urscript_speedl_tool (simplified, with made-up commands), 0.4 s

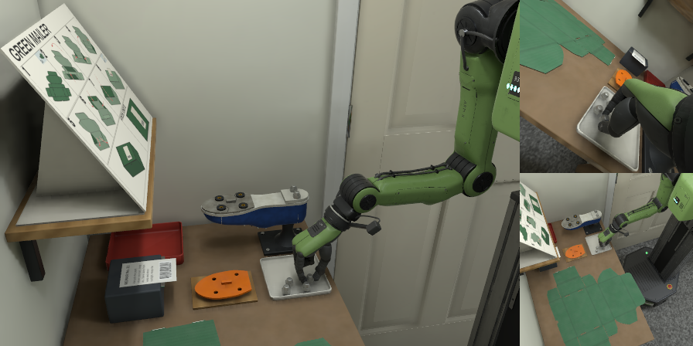R 112 690 813, -2 100 -1, -96 -2 -27, 4, tips 15 33 124, 16 60 125, 7 45 63, -11 43 56. Base. Camera 1494, 0 46 89, 100 0 0

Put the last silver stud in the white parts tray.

speedl(in_tool([0.000, 0.000, 0.008, -0.01, 0.00, -0.01]), a=5)
rq_move(255)
set_thumb([0.001, -0.013, 0.007])
set_index([-0.002, 0.012, 0.003])
set_middle([0.000, 0.000, 0.000])
set_ring([0.000, 0.000, 0.000])
set_base([0.000, 0.000, 0.000])
